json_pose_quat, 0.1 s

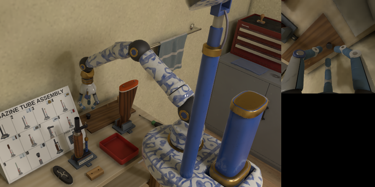R 630 98 108, 0 -1 -100, 95 33 -1, 37, tips 0 -26 146, 23 14 146, -23 13 147. Base. Camera -488 926 1095, 56 -62 -54, -71 -70 7
{"arm": {"position": [0.630, 0.098, 0.108], "rotation": [0.000, 0.581, 0.814, -0.004], "gripper": 0.037, "thumb": [0.000, -0.026, 0.146], "index": [0.023, 0.014, 0.146], "middle": [-0.023, 0.013, 0.147]}, "base": [0.000, 0.000, 0.000]}

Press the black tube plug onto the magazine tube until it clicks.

{"arm": {"position": [0.640, 0.095, 0.085], "rotation": [0.003, 0.578, 0.816, -0.001], "thumb": [0.000, -0.026, 0.147], "index": [0.023, 0.013, 0.146], "middle": [-0.024, 0.014, 0.146]}}
